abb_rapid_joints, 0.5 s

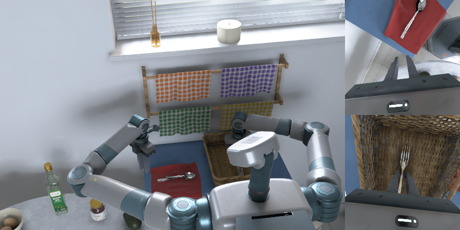R joints 83 24 -89 89 83 -89 -115, 649 -97 30, 1 -1 -100, 0 100 -1, 22. L joints 84 60 -75 109 90 -100 -2, 560 369 132, 0 0 -100, -77 -64 0, 26. Torso joints 613. Base. Camera -752 311 1364, 81 -5 -58, -10 -99 -5
T_ROB_R: MoveAbsJ [83.4,24.5,-88.5,89.4,83.4,-88.7,-114.9], vmax, fine, tool0;
T_ROB_R: g_MoveTo 22.3;
T_ROB_L: MoveAbsJ [84.1,59.9,-74.8,108.7,90.3,-100.4,-1.8], vmax, fine, tool0;
T_ROB_L: g_MoveTo 26.2;
Set_torso [613.2];
Set_base [0.0,0.0,0.0];

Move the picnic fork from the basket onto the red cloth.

T_ROB_R: MoveAbsJ [82.5,24.6,-88.5,88.8,83.2,-87.9,-116.1], vmax, fine, tool0;
